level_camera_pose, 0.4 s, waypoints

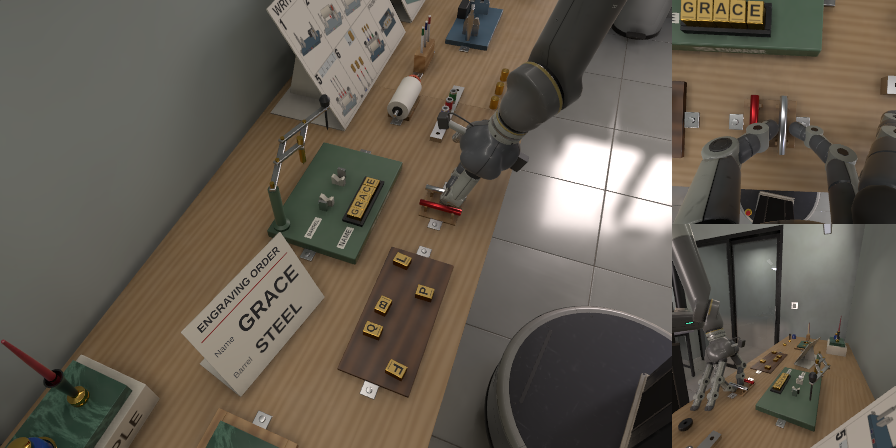R 176 718 643, -35 93 14, 40 2 91, 14, tips 0 -20 176, 30 123 158, 0 17 178, -30 125 157. Camera 1597, -5 78 62, 100 6 0
R544680411465593514540502591014t500500500i500500500m500500500r500500500

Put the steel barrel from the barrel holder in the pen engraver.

R544680411465593514540502591000t500504499i500501499m500495500r500499501
